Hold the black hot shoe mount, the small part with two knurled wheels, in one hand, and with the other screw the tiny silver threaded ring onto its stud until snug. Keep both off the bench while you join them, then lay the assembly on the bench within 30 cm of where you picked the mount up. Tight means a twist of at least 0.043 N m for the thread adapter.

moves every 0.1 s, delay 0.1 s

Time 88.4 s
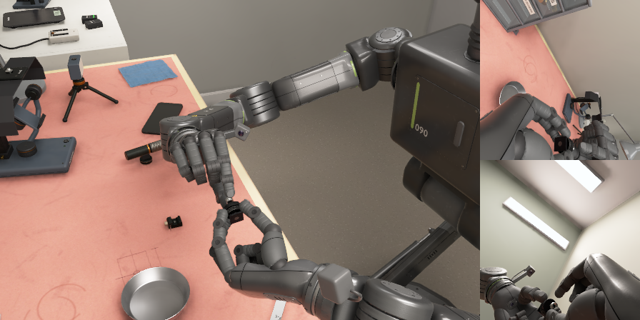C536 R497597361533530410517405474008t515530624i515564625m507543574r490541566l479539560e510627477 L499600354466477591584449518015t514470624i523442625m506440625r490457556l478458551e612622314

R503498502487488536500
R502499502491491525500
hold
hold
hold
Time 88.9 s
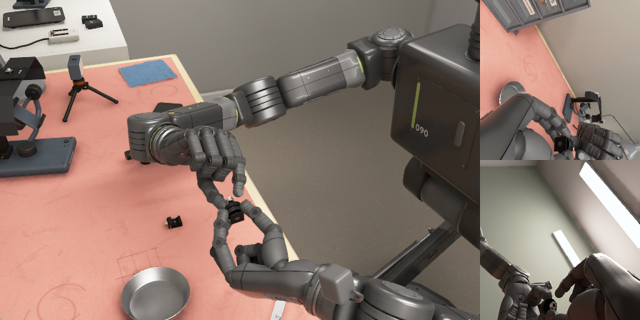C536 R498597361533529410558419495008t515530624i515564625m507543574r490541566l479539560e512617462 L500600354466477591584449518015t514470624i523442625m506440625r490457556l478458551e613622314

R500500504t500502500i500498500
R500501504t500504500i501496500
hold
R501500502500500501500t500504500i501496500
Rt500503500i500496500
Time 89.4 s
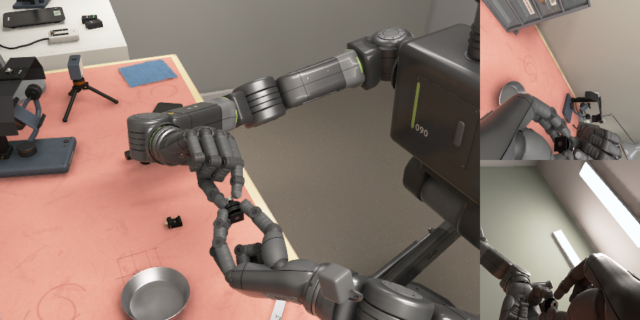C536 R497598362533530410559419495003t515534624i516560625m507543574r490541566l479539560e511617463 L500600354466477591584449518015t514470624i523442625m506440624r490457556l478458551e613622314

Rt500503500i500496500
Rt500504500i500496500
R501498502500500498500t499500500i500499500
R501498502503503491500t500504498i501496498r500500499l500500499
R501499502506506483500t501509497i501492497m500500497r500500497l500500498
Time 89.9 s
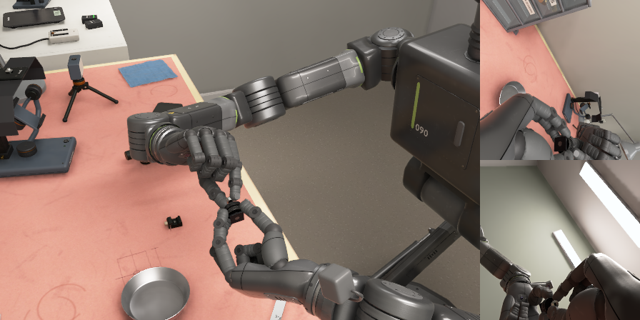C536 R497598362533530410555417493000t515535624i516556625m507543574r490541566l479539560e511618464 L500600354466477591584449518015t514470624i523442625m506440625r490457556l478458551e613622314

R500499502509509474500t502512496i502490496l501500497
R500498502511511467500m500500497r500500497
R500498501513512464500m500500497r500500497l501501497
R501498501513512463500i501492497m500500497
R501499501513512463500m500500497r500500497l500500498
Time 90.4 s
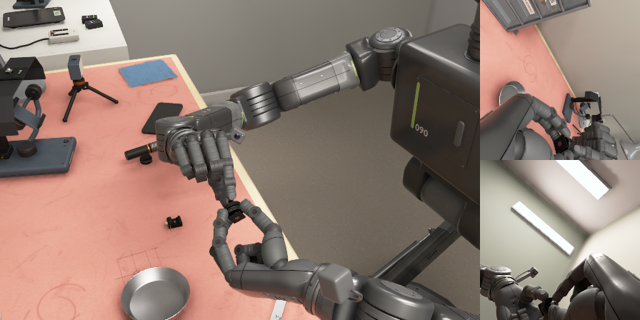C536 R497598362533530411509405471000t515537624i517555625m507544570r490541562l480539556e510627475 L500600354466477591584449518015t514470624i523442625m506440625r490457556l478458551e613622314

R501499501512512463500m500500497r500500497l500500498
R500498501512512464500
R500498501513512464500m500500497r499501497l500501498
R500497501513512464500
R500498501513513463500t503511497m500500497l500501498
